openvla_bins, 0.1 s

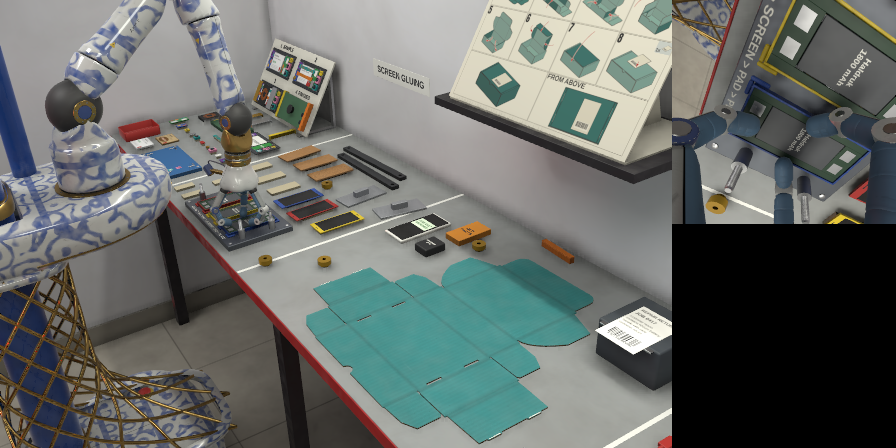R -221 -4 1719, 0 91 42, 87 -21 44, 45, tips 0 -32 134, 26 15 133, -26 15 133. Base. Camera 808, -7 -88 -47

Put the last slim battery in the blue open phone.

128 128 128 128 128 128 88 128 128 128 128 128 128 128 128 128 128 128 128
